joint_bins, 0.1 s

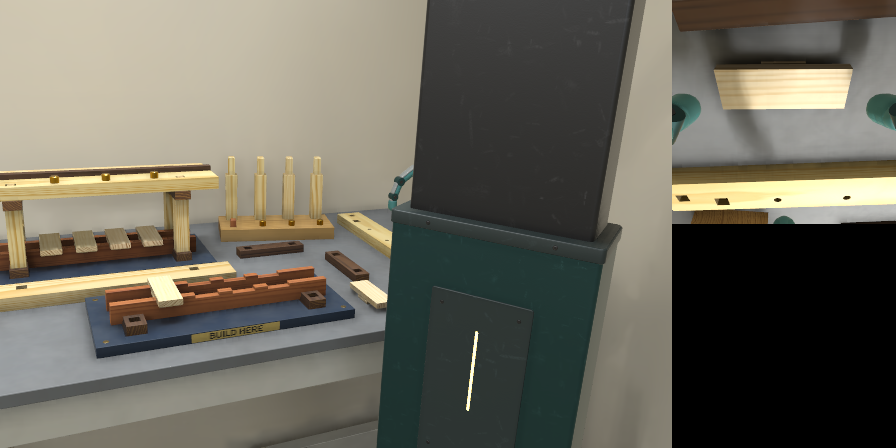R joints -38 28 59 2 -53 -160, 449 342 59, -21 15 -97, -91 -39 14, 121, tips 0 -69 152, 59 34 153, -59 34 152. Torso joints 811. Base. Camera -823 -190 425, 83 48 -28, 52 -86 5

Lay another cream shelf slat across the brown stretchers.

128 128 127 128 128 128 209 128 128 128 128 128 128 128 128 128 128 128 128 128
